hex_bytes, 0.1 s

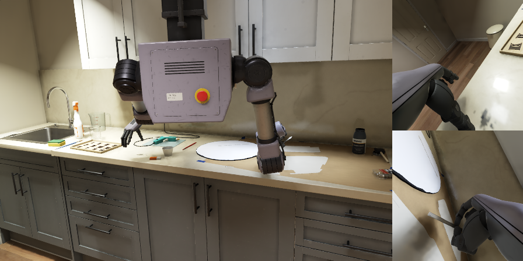R 432 468 1586, 52 76 38, -14 -37 92, 0, tips 16 36 108, 21 52 110, 5 45 63, -12 43 56, -28 40 51. L -376 444 1687, 1 100 8, 79 -6 62, 96, tips 15 12 123, 26 -105 124, 5 -106 125, -16 -106 122, -40 -102 103. Base. Camera 536, -1 23 97, 100 5 0

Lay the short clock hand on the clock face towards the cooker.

8FF8D37BD7BD8457C8FF4800800800800800800800800800800800800800800800800800800800800800000800800800800800800800800800800800800800800800800800800
